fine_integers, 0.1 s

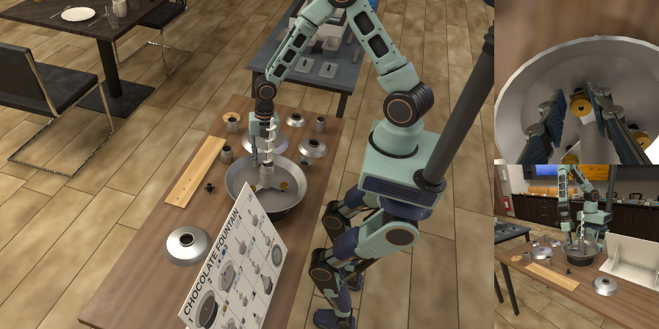R 432 55 828, -6 14 -99, -92 -39 0, 30. Base. Camera 166 1033 1777, 22 -69 -69, -94 -34 4
43185,5450,82819,-25503,16812,2007,3019,0,0,0

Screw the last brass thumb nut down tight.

43335,6141,82819,-25298,16650,2080,3016,-8,8,2
